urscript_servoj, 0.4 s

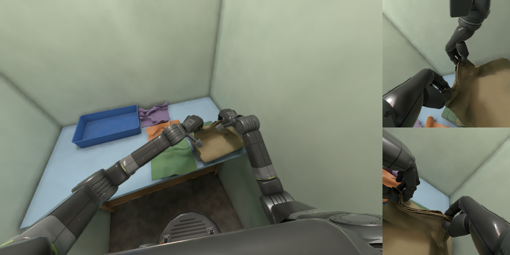R joints 15 17 -4 108 16 -65 5, 540 -244 155, 33 3 -94, 94 9 33, 2, tips 14 42 123, 18 58 126, 4 59 126, -13 52 122, -27 53 109. L joints 43 12 -62 93 14 -45 33, 512 -116 153, 34 -29 -90, -68 58 -44, 0, tips 17 -45 122, 20 -61 126, 4 -58 125, -12 -53 121, -28 -54 109. Torso joints 381. Base. Head -8 48. Camera 70 -12 671, 66 -9 -75, -14 -99 0
servoj([0.2681, 0.3012, -0.0785, 1.8877, 0.2811, -1.1283, 0.0864]) # right
rq_move(251) # right
set_thumb([0.014, 0.042, 0.123]) # right
set_index([0.018, 0.058, 0.126]) # right
set_middle([0.004, 0.059, 0.126]) # right
set_ring([-0.013, 0.052, 0.122]) # right
set_little([-0.027, 0.053, 0.109]) # right
servoj([0.7504, 0.2113, -1.0834, 1.6175, 0.2473, -0.7826, 0.5709]) # left
rq_move(255) # left
set_thumb([0.017, -0.045, 0.122]) # left
set_index([0.020, -0.061, 0.126]) # left
set_middle([0.004, -0.058, 0.125]) # left
set_ring([-0.012, -0.053, 0.121]) # left
set_little([-0.028, -0.054, 0.109]) # left
set_torso([0.381])
set_base([0.000, 0.000, 0.0000])
set_head([-0.1386, 0.8395])

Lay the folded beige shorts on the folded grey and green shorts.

servoj([0.3575, 0.2680, -0.1230, 1.6957, 0.2638, -1.0750, 0.0669]) # right
rq_move(255) # right
set_thumb([0.019, 0.070, 0.108]) # right
set_index([0.020, 0.039, 0.117]) # right
set_middle([0.005, 0.047, 0.121]) # right
set_ring([-0.013, 0.051, 0.122]) # right
servoj([0.8095, 0.1862, -1.1105, 1.4319, 0.3556, -0.6931, 0.4970]) # left
set_thumb([0.019, -0.070, 0.108]) # left
set_index([0.020, -0.040, 0.117]) # left
set_middle([0.004, -0.051, 0.121]) # left
set_ring([-0.012, -0.054, 0.121]) # left
set_base([0.000, 0.000, -0.0002])
